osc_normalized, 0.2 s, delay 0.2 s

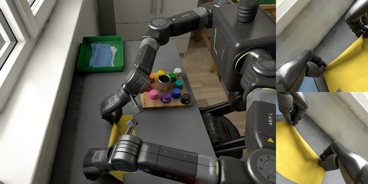R 567 236 36, 0 0 -100, 98 19 0, 0, tips 14 36 125, 20 50 125, 3 50 126, -13 47 122, -28 48 109. L 591 421 44, 0 0 -100, -96 27 0, 0, tips 16 -41 125, 24 -52 126, 4 -46 125, -13 -47 122, -28 -49 109. Base. Camera 476 671 687, -1 -67 -74, -100 1 0

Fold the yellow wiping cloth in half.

[0.037, 0.003, -0.023, -0.001, 0.007, 0.022, 1.00, 0.000, 0.000, 0.000, 0.000, 0.000, 0.000, 0.000, 0.000, 0.000, 0.000, 0.000, 0.000, 0.000, 0.000, 0.000, 0.043, 0.004, -0.037, 0.000, 0.000, 0.000, 1.00, 0.000, 0.000, 0.000, 0.000, 0.000, 0.000, 0.000, 0.000, 0.000, 0.000, 0.000, 0.000, 0.000, 0.000, 0.000, 0.000, 0.000, 0.000]
